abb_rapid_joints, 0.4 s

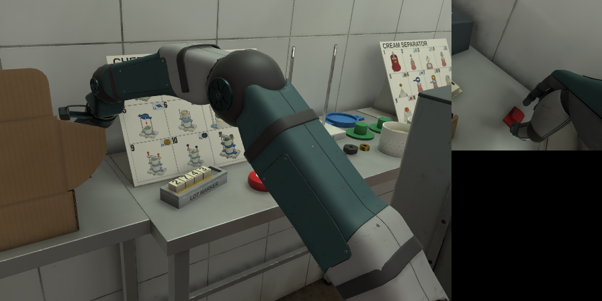R joints 82 44 63 35 13, 182 -723 38, 14 -1 -99, -5 -100 0, 22, tips 15 21 124, 15 72 125, 6 43 74. Torso joints 458. Base. Camera 400 103 430, -55 -73 -40, -81 59 5
MoveAbsJ [82.2,44.2,62.7,35.4,13.3], vmax, fine, tool0;
g_MoveTo 21.9;
Set_thumb [15.2,21.0,123.9];
Set_index [15.3,72.5,125.3];
Set_middle [6.4,43.4,74.2];
Set_torso [458.2];
Set_base [0.0,0.0,0.0];

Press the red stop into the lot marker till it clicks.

MoveAbsJ [82.1,45.1,62.7,34.7,12.8], vmax, fine, tool0;
g_MoveTo 14.1;
Set_thumb [15.2,25.4,123.9];
Set_index [15.4,66.3,125.3];
Set_middle [6.4,43.4,74.3];
